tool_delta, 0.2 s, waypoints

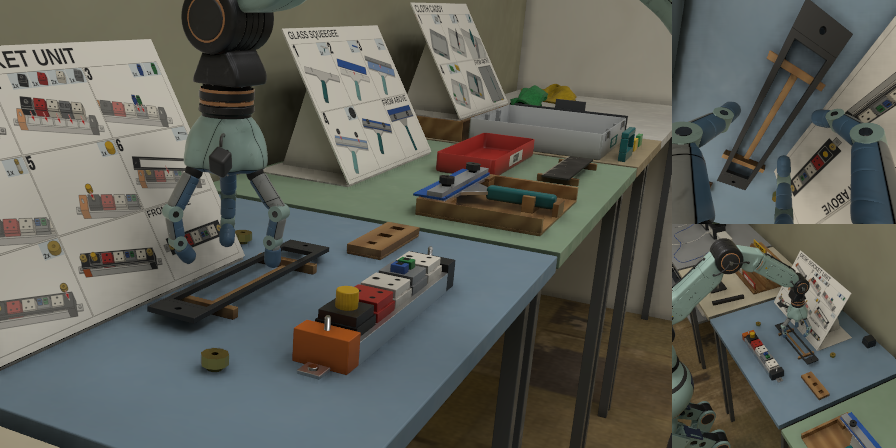R -109 291 943, 1 100 0, -89 1 45, 82, tips 0 -62 146, 37 22 147, -37 21 146. Base. Camera 1145, 2 26 96, 100 -6 0

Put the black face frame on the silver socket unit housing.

R500500500499500500502t500496500i500500500m500500500 B500501500
